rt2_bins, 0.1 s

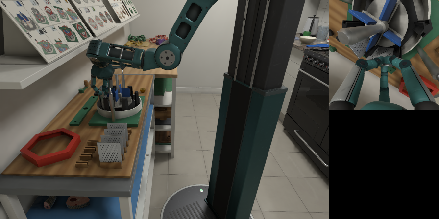R 419 -341 137, 6 -24 -97, 43 88 -19, 0, tips 0 -6 151, 6 3 152, -10 6 152. Base. Camera 525 600 527, -35 -81 -47, -92 40 0

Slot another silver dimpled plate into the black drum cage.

0 128 128 128 128 128 128 230 128 126 129 131 129 130 125 129 130 128 128 128
